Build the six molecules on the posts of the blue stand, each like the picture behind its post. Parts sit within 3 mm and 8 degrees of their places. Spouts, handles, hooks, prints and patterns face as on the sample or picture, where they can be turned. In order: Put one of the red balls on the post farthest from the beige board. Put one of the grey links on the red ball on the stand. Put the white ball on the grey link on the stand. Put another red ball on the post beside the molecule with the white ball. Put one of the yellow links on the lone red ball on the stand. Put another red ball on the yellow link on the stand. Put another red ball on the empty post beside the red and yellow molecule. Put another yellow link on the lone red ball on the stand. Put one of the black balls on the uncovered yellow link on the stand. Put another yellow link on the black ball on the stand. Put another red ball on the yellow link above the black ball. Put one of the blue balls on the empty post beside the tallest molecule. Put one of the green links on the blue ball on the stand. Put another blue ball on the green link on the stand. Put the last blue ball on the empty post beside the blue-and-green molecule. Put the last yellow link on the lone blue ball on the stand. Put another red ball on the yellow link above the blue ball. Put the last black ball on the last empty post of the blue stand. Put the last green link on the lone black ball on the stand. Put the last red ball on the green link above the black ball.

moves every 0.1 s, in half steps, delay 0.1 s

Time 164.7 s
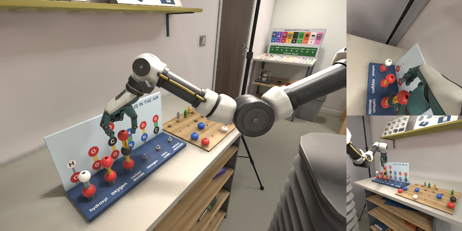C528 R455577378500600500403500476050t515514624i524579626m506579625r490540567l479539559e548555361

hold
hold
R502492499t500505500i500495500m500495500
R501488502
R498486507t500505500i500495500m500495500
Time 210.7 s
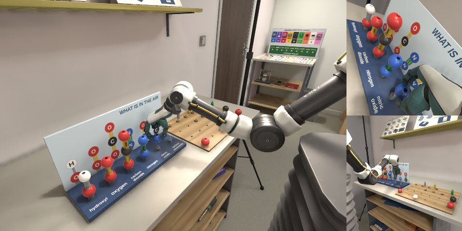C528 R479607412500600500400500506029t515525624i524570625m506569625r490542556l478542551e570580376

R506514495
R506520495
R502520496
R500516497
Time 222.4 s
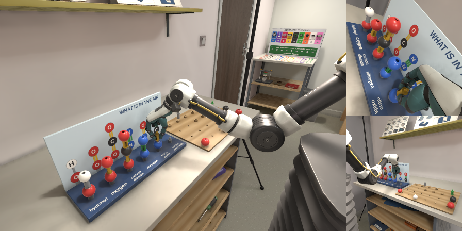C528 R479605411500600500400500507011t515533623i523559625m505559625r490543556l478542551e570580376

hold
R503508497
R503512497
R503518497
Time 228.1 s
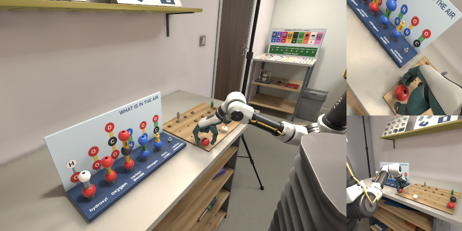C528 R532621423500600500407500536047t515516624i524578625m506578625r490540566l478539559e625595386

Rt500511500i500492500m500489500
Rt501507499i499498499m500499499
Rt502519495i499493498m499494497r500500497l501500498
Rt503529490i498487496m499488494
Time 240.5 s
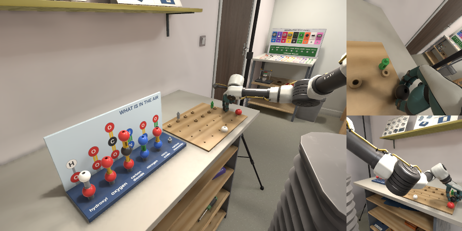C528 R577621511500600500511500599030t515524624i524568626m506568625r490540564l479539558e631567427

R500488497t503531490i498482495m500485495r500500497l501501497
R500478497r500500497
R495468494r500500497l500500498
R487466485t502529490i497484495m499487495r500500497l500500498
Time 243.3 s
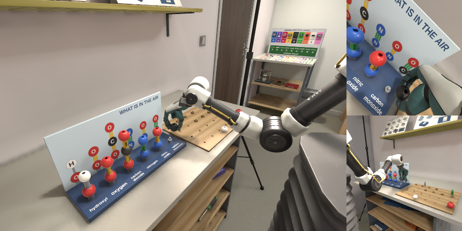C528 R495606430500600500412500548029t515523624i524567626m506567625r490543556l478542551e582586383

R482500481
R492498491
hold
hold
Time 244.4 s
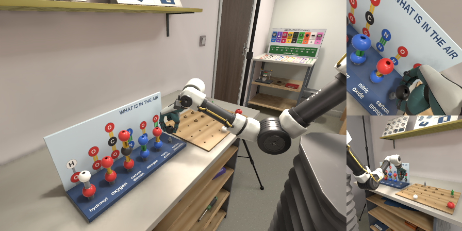C528 R492606426500600500412500548029t515523624i524567626m506567625r490543556l478542551e578585379

R500514500t502524493m500490497
R499524498
R500526497
R500520497
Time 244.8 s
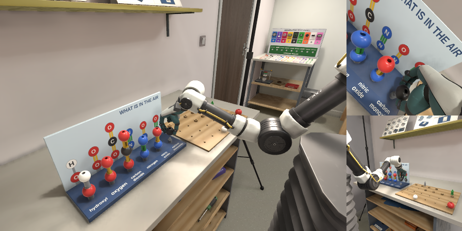C528 R491609427501600500412500548029t515523624i524567626m506567625r490543556l478542551e579585379

R503514497
R500510497
R502512499t502523493i498487496m500491496
R502512499
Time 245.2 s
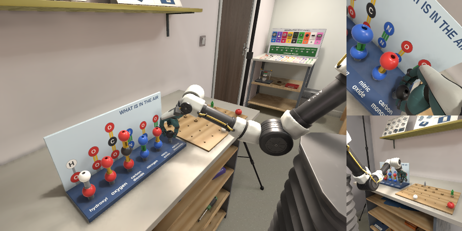C528 R491613427500600500412500548029t515523624i524567626m506567625r490543556l478542551e580586379

R502508499
R502504499501500502500t501525493i498486496m500490497
Rt501527492i498485496
Rt502528491i498485495m500489496
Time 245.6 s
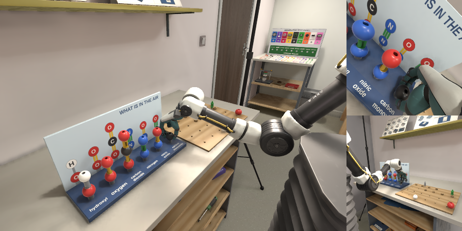C528 R491615426500600500412500548029t515523624i524567626m506567625r490543556l478542551e580586378

hold
Rt502527492m500489496
Rt501514497i499493498m500495498
R502498499t500501500i500500501m500500501
Rt500498500i500502500m500502500
R502496499t500496500i500504500m500504500
R503490497t500495499i499508499m500507499r500499502l500499501
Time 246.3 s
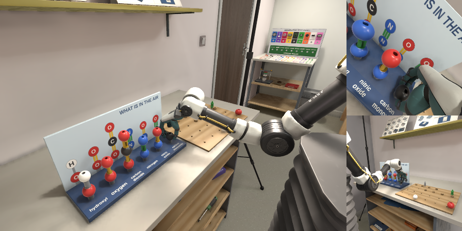C528 R491615427500600500412500548032t515521624i525569626m506568626r490543556l478542551e580586378

R503476497t500496500m500506500r500500504l501497503
R504466502t500499500i499504500r500499505l501498505
R509462511r500497505l500499503
R523470528500502500500t500502500i500499500r500497504l500500502
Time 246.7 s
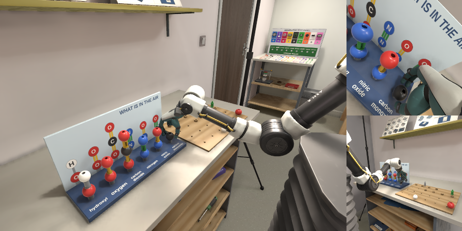C528 R492612427500600500412500548044t515517624i524576625m506575625r490543559l479539554e580586379

R538480549500504500500r500498503l500500502
R554490572500508500500r500501503
R564492587500512500500r500500502
R571494595500516500500r500500502l501500502
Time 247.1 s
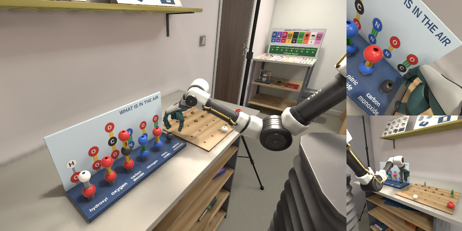C528 R498609436500600500413500550042t515519624i524575625m506575625r490540564l478539557e585586387

R573494598500520500500
R570494597500522500500
R569494596500524500500l500500501
R570494597500526500500l500500501
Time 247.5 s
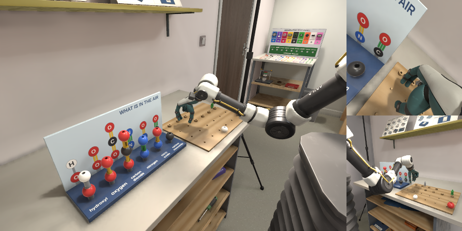C528 R511608455500600500420500560041t515519624i524575625m506575625r490540566l479539559e597584402

R572496596500526500500
R573494598500526500500
R573496598502526499500
R570494597502524499500
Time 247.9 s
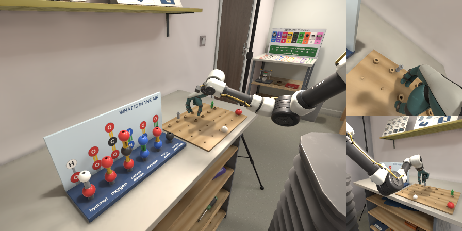C528 R523608472500600500430500572041t515519624i524575625m506575625r490540566l479539559e608579415

R571494595502524499500
R572494596500524500500
R570494597501522502500
R569494596501518502500
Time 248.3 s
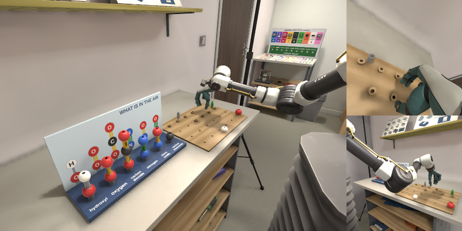C528 R539608494500600500445501583041t515519624i524575625m506575625r490540566l479539559e616571424

R567494593503516500500
R559496581502512499500
R551498567
R537498550
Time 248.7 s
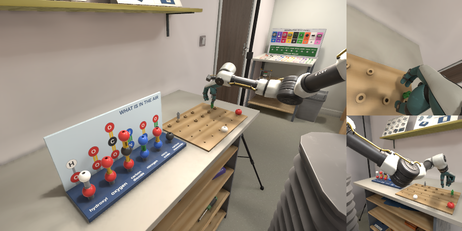C528 R552607512500600500454500589041t515519624i524575625m506575625r490540566l479539559e617564430

R527498535
R515498518
R507498505500502500500
hold
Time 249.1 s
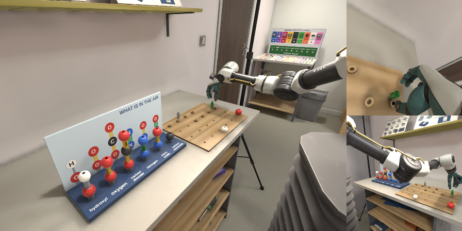C528 R557608521500600500455500589041t515519624i524575625m506575625r490540566l479539559e615560432

hold
R502496496
R502498496
R500508497
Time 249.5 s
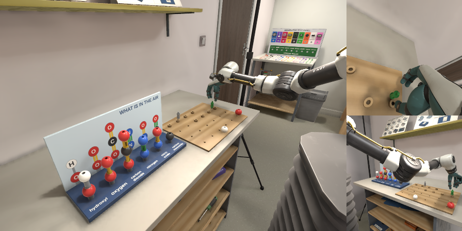C528 R557608521500600500456500590041t515519624i524575625m506575625r490540566l479539559e614560432

R499518496
R499530496
R502534496
R500532497
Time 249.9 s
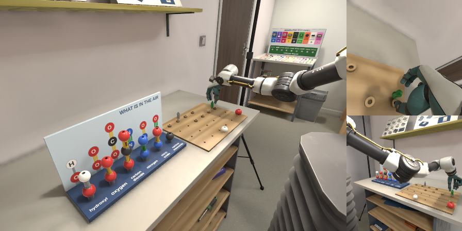C528 R557613521500600500456500590041t515519624i524575625m506575625r490540566l479539559e613561431

R499526496
R500516497
R502508496
R502502496
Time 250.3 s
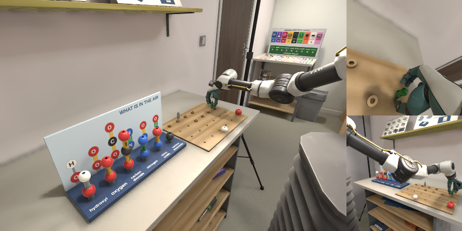C528 R557618521500600499456500590041t515519624i524575625m506575625r490540566l479539559e610563430

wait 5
R502494496
hold
hold
R501494494
hold
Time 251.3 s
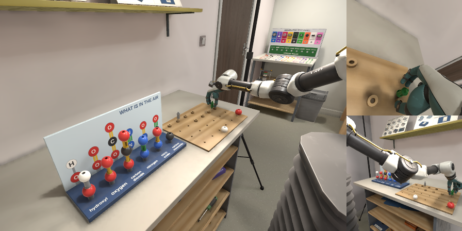C528 R557619521500600500456500590041t515519624i524575625m506575625r490540566l479539559e609563429

hold
Rt500511500i500488500m500488500
hold
Rt500511500i500488500m500488500
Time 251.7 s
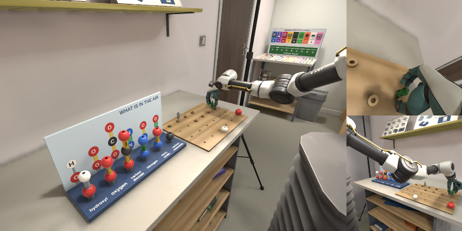C528 R557619520500600500456500590038t515521624i524573625m506573625r490540566l479539559e610563429

Rt500510500
Rt500503500i500495500m500495500
Rt499500500i500496500m500499500
Rt500504498i499496499m500496498r500500499l500500499
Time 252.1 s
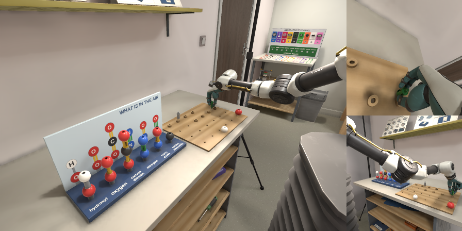C528 R557619520500600500456500590014t515532625i524561626m506562626r490540566l479539559e610563429

Rt501514495i499494497m499493496r500500497l500500498
Rt502517494i499494497m499492496l501500497
Rt501513496i499495498m500494498r500500497
R502488496i499494499m500493498r500500497l501501497
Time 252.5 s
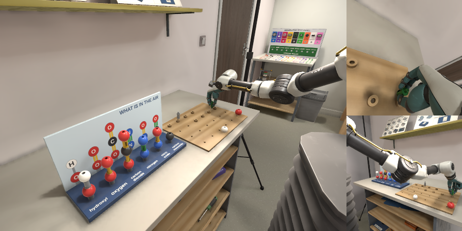C528 R557619520500600500456500590011t515533623i524559625m506560625r490540564l479539558e610563429

R502478496i499494498r500500497
R498468491503500500500r500500497l500500498
R492464481r500500497l500500498
R478468461500498500500
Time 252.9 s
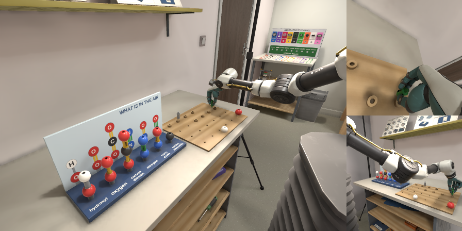C528 R557617520500600500456500590011t516533624i524558625m506560625r490540561l479540555e611563430

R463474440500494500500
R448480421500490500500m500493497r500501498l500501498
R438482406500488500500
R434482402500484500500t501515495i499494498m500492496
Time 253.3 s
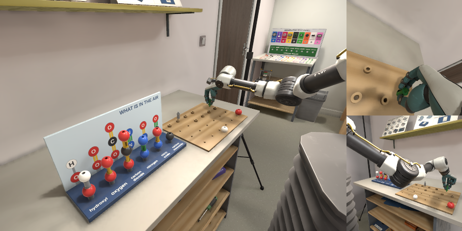C528 R550611510500600501453499588011t516533624i524558625m506560625r491540558l479540553e616566428

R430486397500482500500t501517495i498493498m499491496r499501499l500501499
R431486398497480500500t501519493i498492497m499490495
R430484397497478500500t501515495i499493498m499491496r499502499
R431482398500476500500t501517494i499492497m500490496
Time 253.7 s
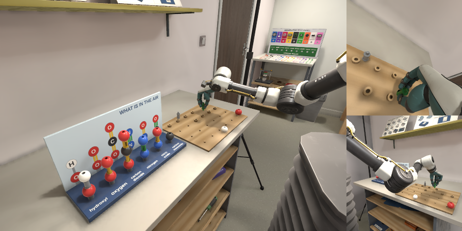C528 R537609491500600501443499582011t516534624i523559625m506560625r490541557l478541551e615573422

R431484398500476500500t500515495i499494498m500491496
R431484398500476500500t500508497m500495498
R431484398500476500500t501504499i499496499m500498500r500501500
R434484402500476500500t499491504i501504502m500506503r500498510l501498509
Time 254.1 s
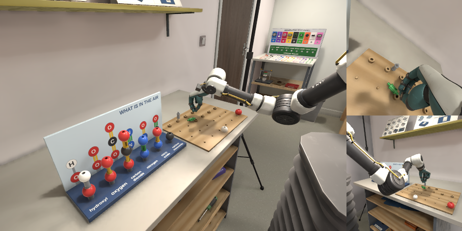C528 R525607474500600501432500574000t516544620i523554623m506552622r490542556l478542551e607579413

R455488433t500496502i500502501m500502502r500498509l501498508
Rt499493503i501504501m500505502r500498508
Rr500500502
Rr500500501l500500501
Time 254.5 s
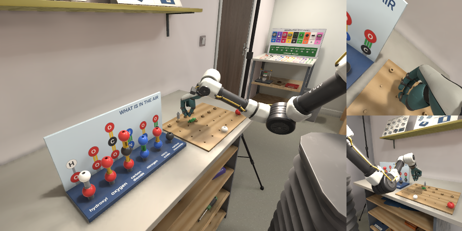C528 R514604459500600501424499565002t515539623i523556625m506556624r490540564l479539558e598583405

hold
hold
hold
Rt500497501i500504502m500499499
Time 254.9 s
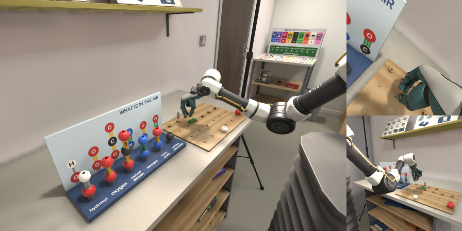C528 R515605459500600501424500565007t515536624i524558625m506558625r490540566l479539559e599583405

Rt499486503i499518504m499491490
Rt500471503i497531503m499483472
Rt500460499i494537498m500485461
Rt501465496i495531495m501496463
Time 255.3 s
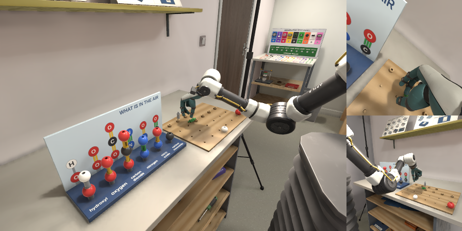C528 R514604459500600501424500565017t514528626i524569628m505552619r490540566l479539559e599583405

Ri494518495m501501479
hold
Rm500501496
hold
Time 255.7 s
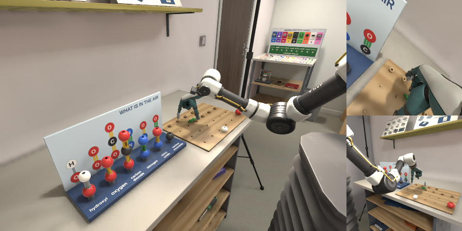C528 R514604459500600501424500565070t515489623i516605624m506542577r490540566l479539559e599583405

hold
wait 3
R501494502502502499500t500512501i500486502
R502490506505504496500t500516501i500482502
R505492512509508492500t500515501i500484501
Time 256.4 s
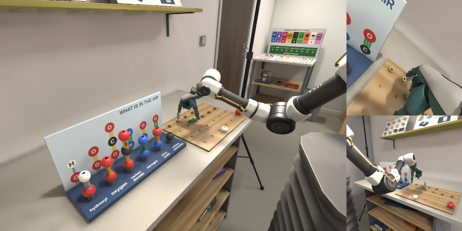C528 R515604459500600501424500565068t515490624i515603624m506544574r490540566l479539559e598583405

R506498516513512487500t500512500i500489500
R507504521519516482500t500513500i500489500
R508506525521518478500t500513500i500488500
R507510528522520476500t500511500i500488500
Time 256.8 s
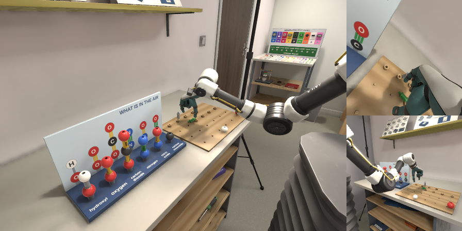C528 R515604462507600507428500569043t515507625i515585625m506544574r490540566l479539559e594583403

R509512529524520475500t500509500i500489500
R507514528522520474500t500508500i500495500
R506512526521522472500t500499500i500497500
R508514525520520473500t501507499i501490498m500500499r500500499l500500499
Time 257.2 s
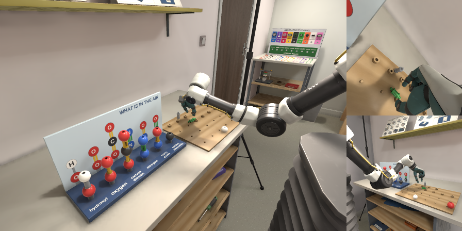C528 R518607470526594520439500579020t515522625i515570626m506543574r490540566l479539559e585581399

R506514523518518475500t500502499i500496499m501500500r501500500l500499500
R505514519515516480500t501512498i501490498m500500498r500500498l500500499
R503512513512514483500t500500501i499504501m500500501r500500501l500500501
R504512507508508488500
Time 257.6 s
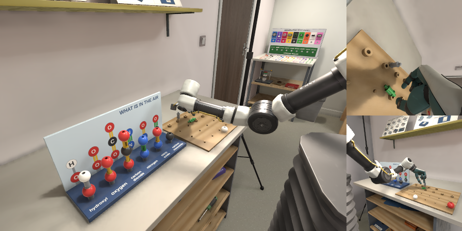C528 R519610475545586526450500587012t515526624i516564624m507543573r490540565l478539559e576576397

R503508503505504493500t499496501
R503504500
hold
R502496499500500500500
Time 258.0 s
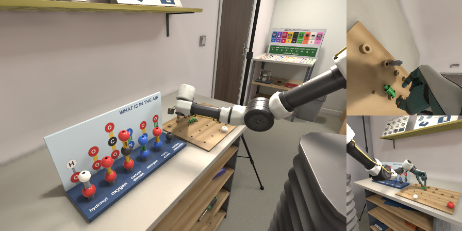C528 R520613476551582527454500589015t515526625i515568625m506543575r490540566l478539560e573574397

hold
hold
R503500497
R504506499500498500500
R504518499
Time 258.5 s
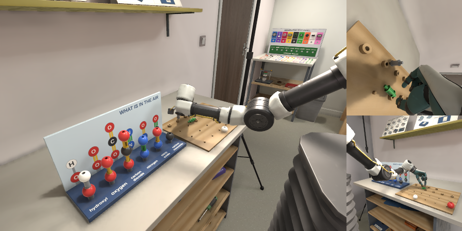C528 R520613477551582527454500589015t515525624i515568625m506543575r490540566l478539560e573574397

R503524497500496500500
R502528496
R502526496
R500522497
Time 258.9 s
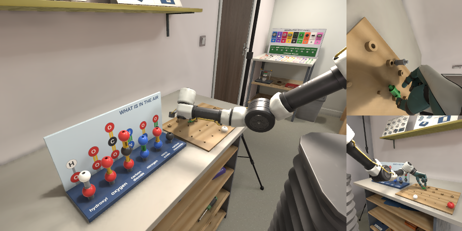C528 R520618477550582527452500588015t515525624i515568625m506543575r490540566l478539560e574575397

R502516499
R502508499
R502504499
hold
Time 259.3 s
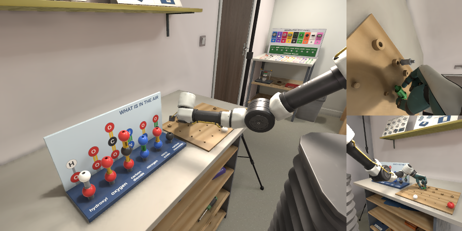C528 R520622477550582528452500588015t515525624i515568625m506543575r490540566l478539560e573575396

hold
hold
Rt500506500i500495500
hold
Ri500495500
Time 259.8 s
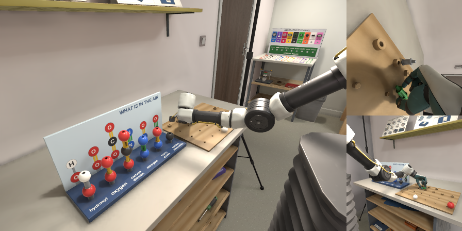C528 R520622477550582528452500588014t515526624i515567626m506543575r490540566l478539560e573575396

Rt500505500i500494500
Rt500505500i500494500
Rt500504499i500495499
Rt501511496i502489496m500500497r500500498l501500498
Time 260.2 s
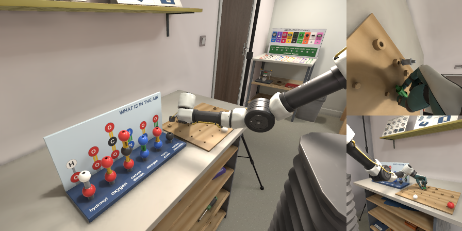C528 R520622477550582528452500588007t515531625i515562626m506543574r490540566l478539560e573575396

Rt502518493i503482492r500500497
Rt502520492i503481492m500500497l501500497
Rt502521493i503481493m500500497r500500497l501500497
Rm500500497r500500497
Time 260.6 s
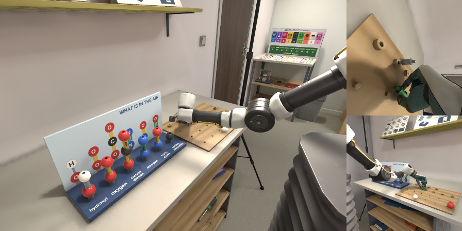C528 R520622477550582528452500588005t515532624i516560625m506544572r490540564l479539558e573575396

Rm500500497r500500497l501500498
R502494496t502520493m500500497r500500497l500500498
R501484494
R498472491i504480492m500500497r500501497l500500498
